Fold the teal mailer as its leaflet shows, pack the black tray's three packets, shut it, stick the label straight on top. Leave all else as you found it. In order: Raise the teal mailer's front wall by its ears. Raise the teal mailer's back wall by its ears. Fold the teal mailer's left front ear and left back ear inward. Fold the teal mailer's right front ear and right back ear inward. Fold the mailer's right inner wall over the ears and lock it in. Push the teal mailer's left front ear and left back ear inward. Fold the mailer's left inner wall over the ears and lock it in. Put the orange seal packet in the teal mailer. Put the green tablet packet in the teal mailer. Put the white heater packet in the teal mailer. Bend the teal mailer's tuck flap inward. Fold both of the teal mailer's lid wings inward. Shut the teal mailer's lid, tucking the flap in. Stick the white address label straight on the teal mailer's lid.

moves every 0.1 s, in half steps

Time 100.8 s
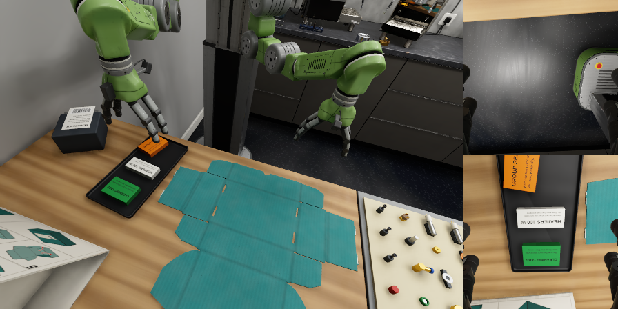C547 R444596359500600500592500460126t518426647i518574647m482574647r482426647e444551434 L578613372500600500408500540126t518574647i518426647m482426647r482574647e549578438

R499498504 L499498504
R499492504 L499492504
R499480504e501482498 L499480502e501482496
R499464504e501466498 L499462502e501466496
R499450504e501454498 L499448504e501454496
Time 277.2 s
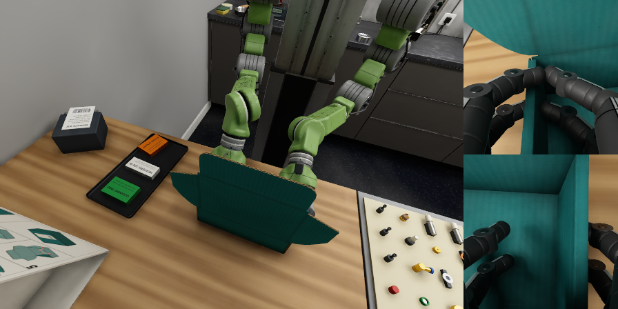C547 R499630328481585451404495529055t519464646i518535646m482536647r482464646e522589432 L542621305476542412409522535000t518509647i518497643m482486644r482507642e612597412

Lr500490495
Ri500474493
Lr500489494
R503530503t500497501i500477494m500502500r500505502 L503546497t500499500i500503499m500512496r500492496
R501522504505498506500t500491501i500483496m500508500r500498502 L501530496505500497500i500501500m500504499r500497499
R496512505503498505500t500489500i500488497m500511500r500493502 L501514496501500498500t500501500i500499500m500500501r500501500
R496506505501498504500i500491498r500491502 L502506494500498500500i500499500m500499500r500502500
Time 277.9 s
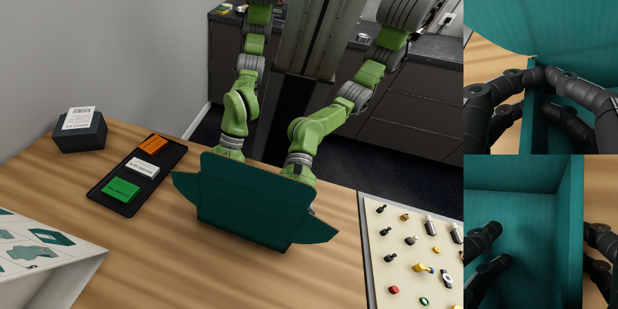C547 R498630328482585451404496529061t519455647i518532646m482544647r482461647e522589433 L542621305477541412409523535000t518510647i518496642m482484645r482507642e613598412

R496492505501500503500i500495499r500490501 L504500495504498501500t500502500i500498500m500499500r500502500
R492450512509506499500i500499500r500490501 L507494498516498501500t500503500i500497501m500498500r500503501
R485404521517512493500i500504500r500493499 L508488500533496502500t500507500i500491502m500495500r500507502
R472394537524516489500i500513501r500498498 L510476503558492503500t500514499i500481504m500486501r500516503
R452412552528516486500i500516501 L511460505577492503500t500517500i500476504m500481502r500522504
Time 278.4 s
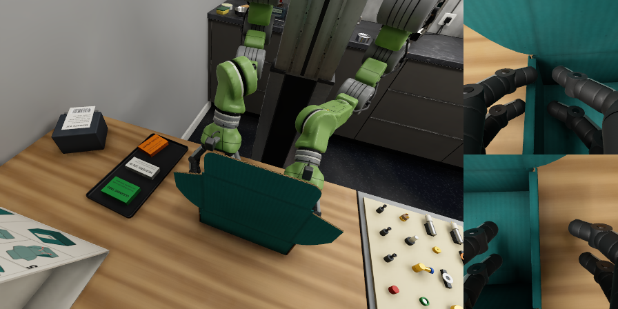C547 R494613334484592464407498537068t519453646i518537646m482547647r482452647e521581429 L544618304480566428407510535020t518521647i518485644m482475645r482518644e609593408

R431444567528516486500i500513501r500501499e471470472 L516432509572504497500t500514500i500480503r500519503
R416476576528516486500i500508500e466494481 L529412509555522492500t500508500r500511502e472428428
R408494580524516489500e465496491 L556426496525550493500i500494500m500498500r500503500
R405502582522514490500e463488499 L581450481500576500500i500497500m500502500
R407512582518512491500 L594466473487590507500m500504500
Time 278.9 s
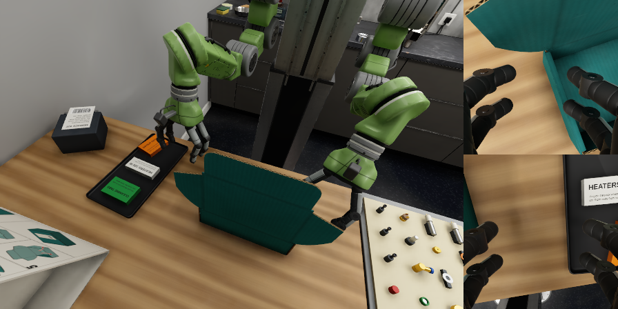C547 R471609355492599486412500548078t519453646i518547646m482547647r482452646e513576425 L556602304462584461430502571047t518532647i518469646m482464647r482531646e607580395

R408520580515510492500 L590470467484592512500m500504500
R407526576513508493500 L568480456484592512500
R407528570512506495500 L542484446482590509500
R415528564512506495500 L515490440484582510500
R425522558509506497500 L496496440487572508500
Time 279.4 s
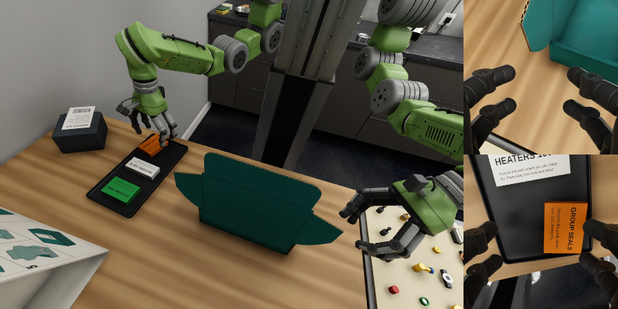C547 R448616373499600497416500554078t519453646i518547646m482547647r482452646e503574427 L568598291434575493501511599047t518532647i518468646m482467647r482531646e615572373

R441516549507506498500 L489496448487558507500
R468508530 L494494473491532503500
R492502512502500501500 L499494496496510501500
hold
R503496503
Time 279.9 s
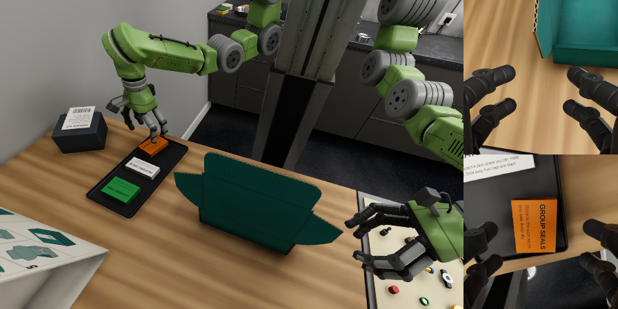C547 R442618379499600500417500555078t519453646i518547646m482547647r482452646e499574427 L567598286432573503522516596047t518532647i518468646m482467647r482531646e615565360

hold
hold
L499498502
hold
hold
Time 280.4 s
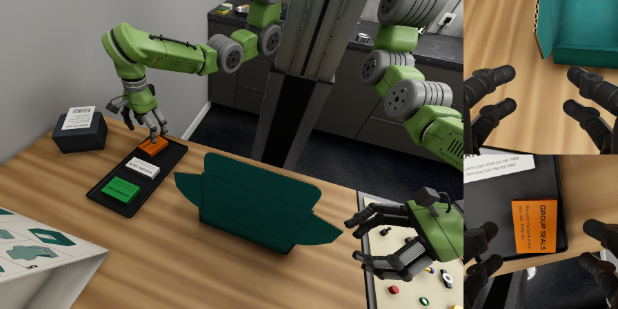C547 R442618378499600500417500555078t519453646i518547646m482547647r482452646e499574427 L566598286432573503521516596047t518532647i518468646m482467647r482531646e615565360

hold
hold
R508524500t500502500i500498500m500499500r500501500 L501498503
R515548500501502498500t500505500i500495500m500495500r500505500
R514558502
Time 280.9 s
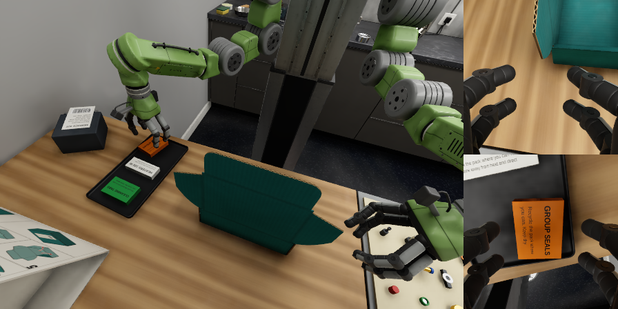C547 R443624378500600500417500556073t519456646i518545646m482545647r482454646e500577428 L567598286432573503521516596047t518532647i518468646m482467647r482531646e615565360

R508554500t500502500i500496500m500497500
R511536497t500508500i500487499m500488499r500512499
R514516494t500501500i500499500m500499500r500501500
R514508494t500499500
R512508495
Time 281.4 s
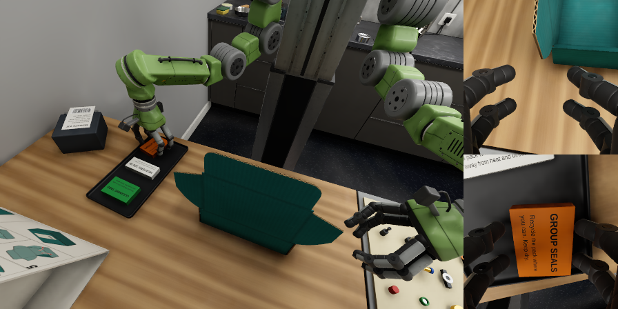C547 R446631377500600500417500556066t519459646i518540646m482541647r482459646e502581428 L567598286432573503521516596047t518532647i518468646m482467647r482531646e615565360

R509508497
R504508499
Ri500501500
hold
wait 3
R501498503
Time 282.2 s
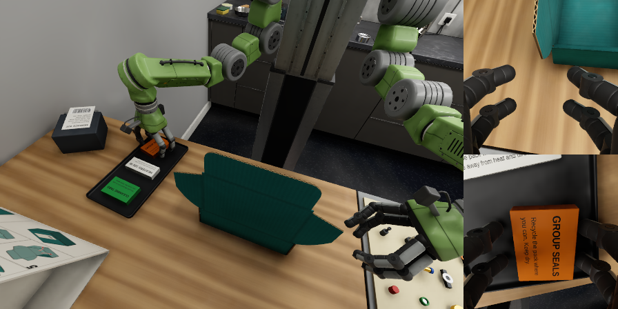C547 R447633376500600500417500556068t519458646i518542646m482542647r482458646e503582429 L567598286432573503521516596047t518532647i518468646m482467647r482531646e615565360

R503498503
Re499510497 Le500486500
R501498503
hold
hold
Rt500506500i500494500m500495500r500506500
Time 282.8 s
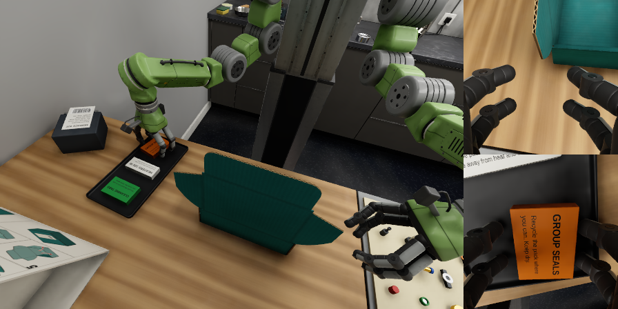C547 R447633377500600500417500556068t519458646i518542646m482542647r482458646e503583429 L566598286432573503521516596047t518532647i518468646m482467647r482531646e615563361

Rt500511500i500489500m500489500r500511500
Rt500503500i500495500m500495500r500505500
Rt500506499i500490499m500490498r500510499
Rt500509498i500486497m500486497r500514497
Rt500511498
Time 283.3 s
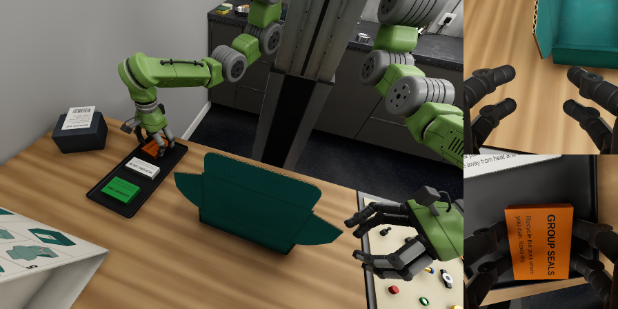C547 R447633377500600500417500556055t519464646i518535646m482535646r482465646e503583429 L567598286432573503521516596047t518532647i518468646m482467647r482531646e615563361

hold
hold
R501490503
R501480503
R510454495500494500500
R522416482500484500500
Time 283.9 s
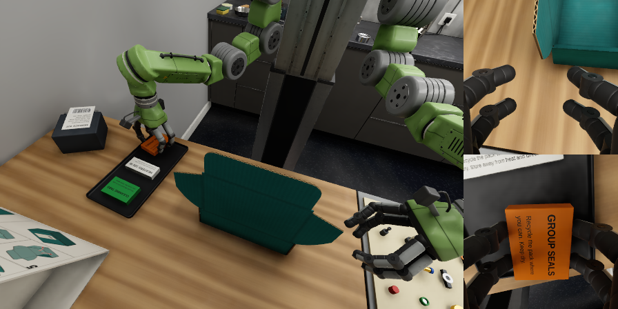C547 R448626376500600500415500553053t519465646i518534646m482534646r482466646e503581428 L566598286432573503521516596047t518532647i518468646m482467647r482531646e615563361

R545408462500466500500
R573434439500446500500
R593462424502432501500
R597472417503428499500
R596476419501428498500e520490456
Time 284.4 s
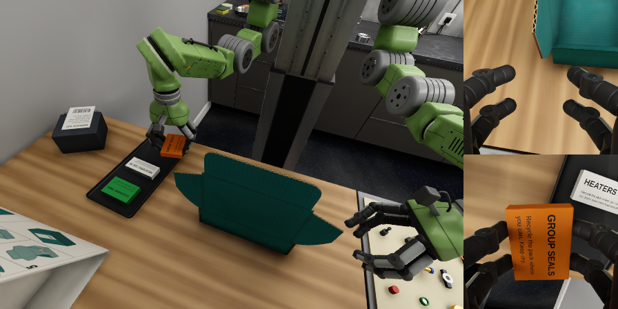C547 R469612357499600501400499502053t519465646i518534646m482534646r482466646e507572421 L567598286432573503521516596047t518532647i518468646m482467647r482531646e615563361

R600480420499428497500
R607486424499428497500
R612490428499430497500e532484458
R615496433498432499500e535484456
R615498433498434499500e536484452
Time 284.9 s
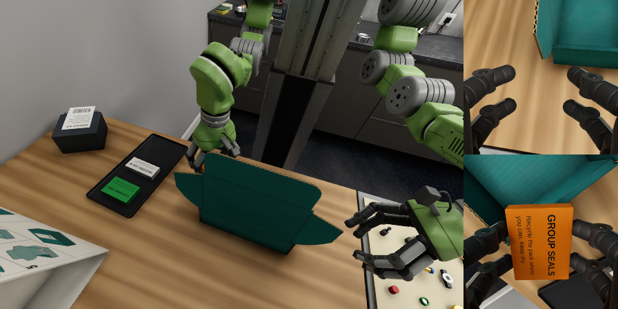C547 R498609337499600501419500441053t519465646i518534646m482534646r482466646e515568410 L567597286432573503521516596047t518532647i518468646m482467647r482531646e615563361

R615500433499434497500e535488448
R615500433499432497500
R614506435498438499500
R613516439498450499500
R589518456499466497500
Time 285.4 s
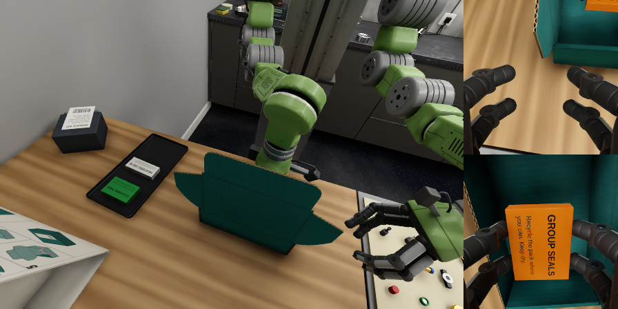C547 R526611321499600501458500409053t519466646i518534646m482534646r482466646e526566396 L567598286432573503521516596047t518532647i518468646m482467647r482531646e615564361

R544508480499484497500
hold
hold
hold
hold
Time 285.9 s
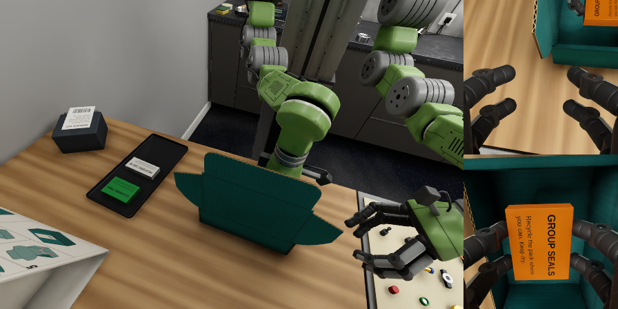C547 R531612318500600500465500406053t519465646i518534646m482534646r482466646e528566393 L567598286432573503521516596047t518532647i518468646m482467647r482531646e615564361

hold
R497500501
R495500503
hold
hold
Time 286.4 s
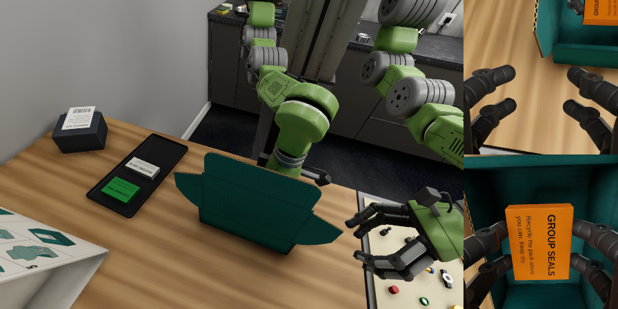C547 R531613318500600500465500406053t519465646i518534646m482534646r482466646e528566394 L567598286432573503521516596047t518532647i518468646m482467647r482531646e615564361

hold
R501522503
R504546501
R504558501
R502556501
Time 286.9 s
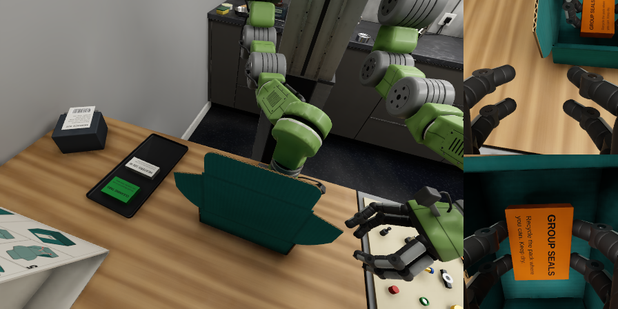C547 R531621318500600501465501406053t519466646i518534646m482534646r482466646e528570394 L567598286432573503521516596047t518532647i518468646m482467647r482531646e615564361

R501556503
R501552504
R499538504
R499524502
R499510502e501516498 Le499496496
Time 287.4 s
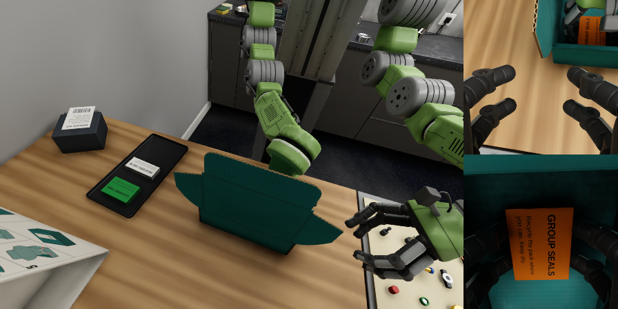C547 R532633317500600501465501406053t519466646i518534646m482534646r482466646e528575395 L567598286432573503521516596047t518532647i518468646m482467647r482531646e615564361

hold
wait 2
R499500502t500507499i500490499m500490499r500510499
R499502502t500502500i500497500m500497500r500503500
R499498504t500499500i500501500m500501500r500499500
R499488504t500499500i500501500m500501500r500499500
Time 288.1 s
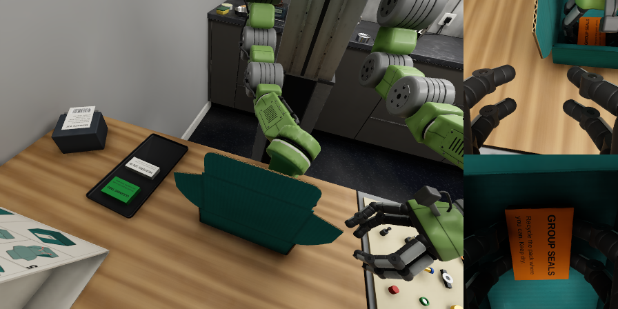C547 R532633318500600500465500406055t519465646i518535646m482535647r482465646e528577395 L567598286432573503521516596047t518532647i518468646m482467647r482531646e615563361

R496444507t500498500i500502500m500502500r500498500
R488400511t500498500i500502500m500502500r500498500
R464392520t500494500i500506500m500506500r500494500
R437410533t500493500i500508500m500508500r500492500
R409446543t500494500
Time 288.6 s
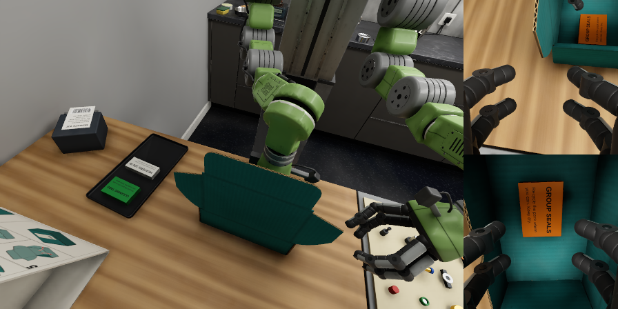C547 R527615320500600500465500406063t519460646i518539646m482540647r482461646e525568397 L567598286432573503521516596047t518532647i518468646m482467647r482531646e615563361

R388480549502502501500
R380498551
R380498551
R381498551e458498527
R382498549499502502500e457496522
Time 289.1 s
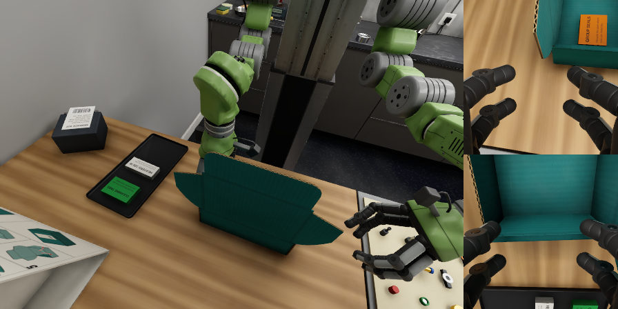C547 R495610334500600500464500407073t519456646i518544646m482545647r482455646e514568406 L567598286432573503521515596047t518532647i518468646m482467647r482531646e615563361

R379500544e456498514
R380504536502502501500e449502501
R378510514502504501500
R377518493
R378520481499504502500
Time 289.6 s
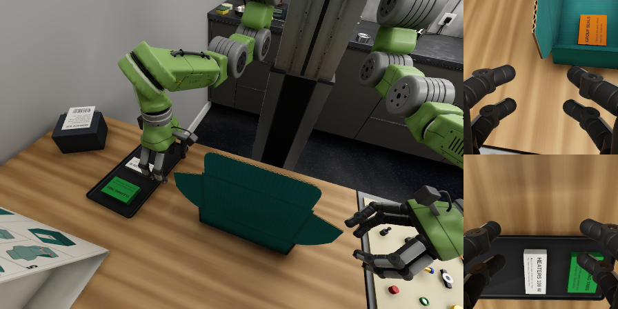C547 R462613340501600501462501408073t519456646i518545646m482545647r482455646e499568405 L567597286432573503521516596047t518532647i518468646m482467647r482531646e615563361

R379522477
R379522477497504503500
R387518480497504503500
R430510489
R476502497
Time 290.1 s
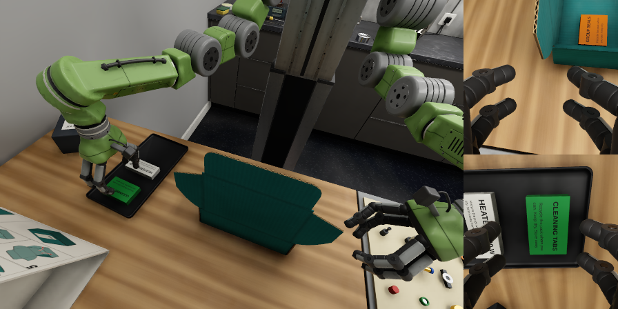C547 R434618335501600501459501409073t519456646i518545646m482545647r482455646e482561395 L566598286432573503521516596047t518532647i518468646m482467647r482531646e615563361

R502498501
hold
hold
hold
R503500499
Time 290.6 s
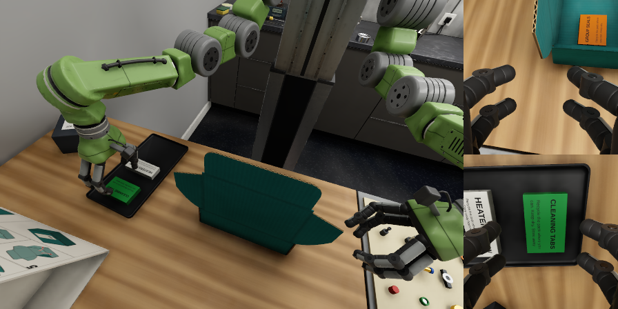C547 R434618334500600500459500409073t519456646i518545646m482545647r482455646e482562395 L567598286432573503521516596047t518532647i518468646m482467647r482531646e615563361

R504498499
hold
hold
hold
R498522499t500503500i500497500m500498500r500503500
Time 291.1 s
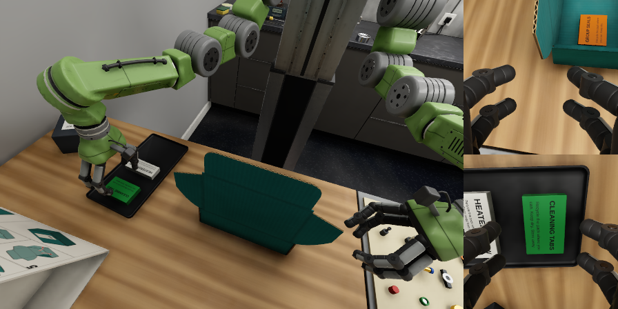C547 R434618334500600500459500409073t519456646i518545646m482545647r482455646e482562395 L566598286432573503521516596047t518532647i518468646m482467647r482531646e615563361

R495546496i500496500m500496500r500504500
R494558498t500507500i500490500m500491500r500509500
R498554499500500500500t500501500i500499500m500499500r500501500
R501540503i500500501m500499500r500500501
R503522503i500503500m500502500r500498500
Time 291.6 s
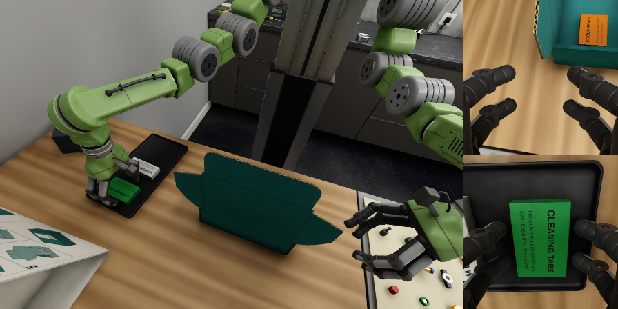C547 R433631333500600501459501409064t519460646i518540647m482540647r482460647e481565394 L566598286432573503521516596047t518532647i518468646m482467647r482531646e615563361

R503508503i500501500
hold
R501498503
hold
hold
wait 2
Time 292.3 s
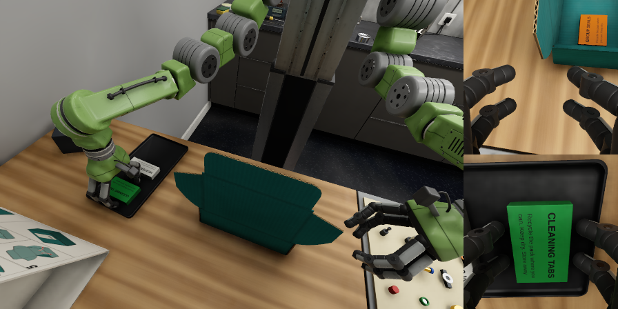C547 R433633333500600500459500409066t519459646i518541647m482541647r482459646e481566394 L566598286432573503521516596047t518532647i518468646m482467647r482531646e615563361

R503496505
hold
R501498504
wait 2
Rt500506500i500494500m500494500r500506500
Rt500511500i500489500m500489500r500511500
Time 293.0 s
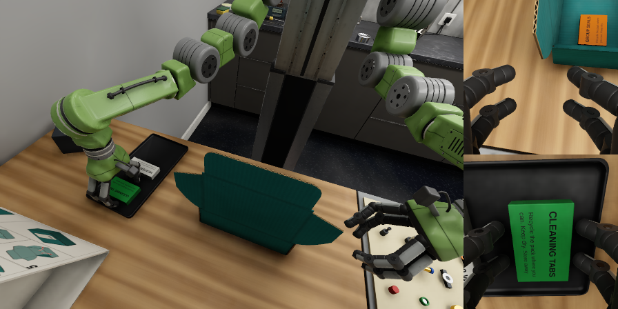C547 R433633334500600500459500409064t519460646i518540647m482540647r482460646e481566394 L566598286432573503521516596047t518532647i518468646m482467647r482531646e615563361

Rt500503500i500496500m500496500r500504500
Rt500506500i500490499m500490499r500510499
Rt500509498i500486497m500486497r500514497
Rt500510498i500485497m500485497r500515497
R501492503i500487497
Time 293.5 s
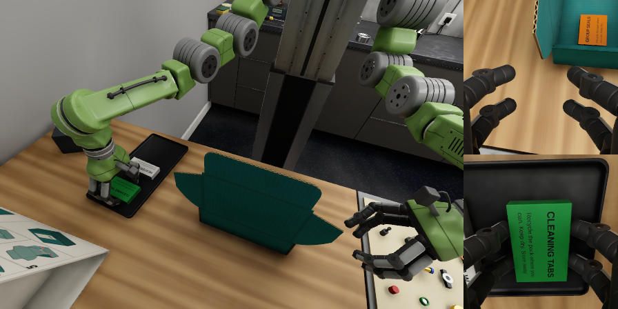C547 R433633334500600500459500409050t519467646i518533646m482533646r482467646e481566394 L566598286432573503521516596047t518532647i518468646m482467647r482531646e615563361

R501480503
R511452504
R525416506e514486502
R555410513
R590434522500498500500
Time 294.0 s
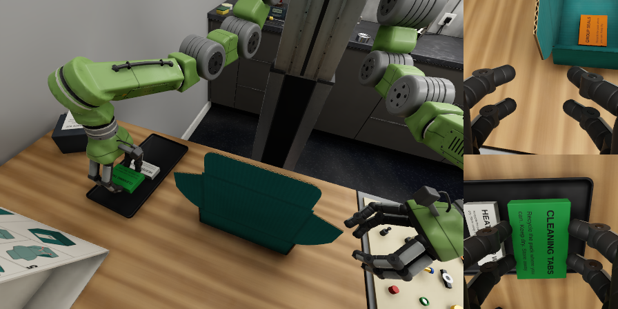C547 R440617335499600499459499409046t519468646i518531646m482531646r482469646e485565396 L566598286432573503521516596047t518532647i518468646m482467647r482531646e615563361

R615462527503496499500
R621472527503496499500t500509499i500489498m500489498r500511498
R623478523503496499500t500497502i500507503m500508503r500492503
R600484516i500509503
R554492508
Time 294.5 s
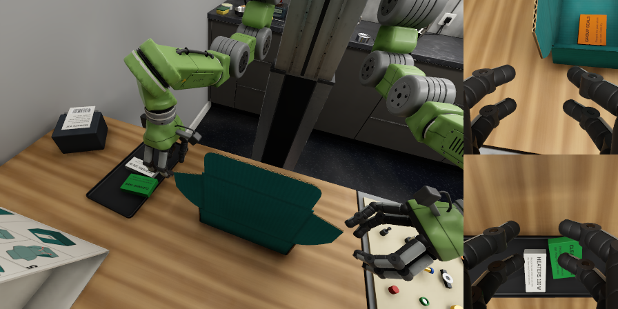C547 R468610340499600500462499408038t519472646i518526646m482527647r482473647e503568406 L567598286432573503521516596047t518532647i518468646m482467647r482531646e615563361

hold
Rm500501500r500499500
R497500501500502500500t500499500i500501500m500501500r500499500
R487504500500522500500t500493500i500507500m500506500r500494500
R470508497501554496500t500488500i500512500m500512500r500488500
